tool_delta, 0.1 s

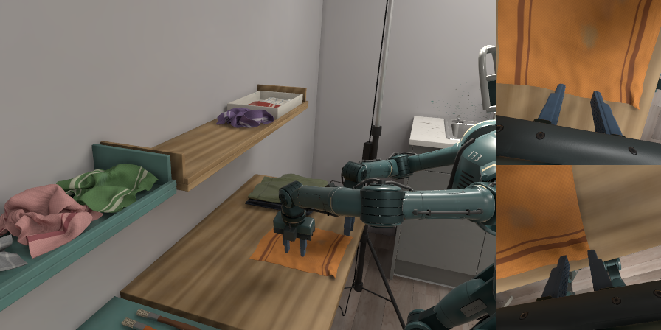R 348 671 1245, 0 100 0, 49 0 87, 28. L 147 650 1075, 10 97 24, 91 0 -41, 39. Base. Camera 1509, 0 33 94, 100 -1 0

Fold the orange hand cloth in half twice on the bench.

R506501488499503517503 L500500500 B500500500
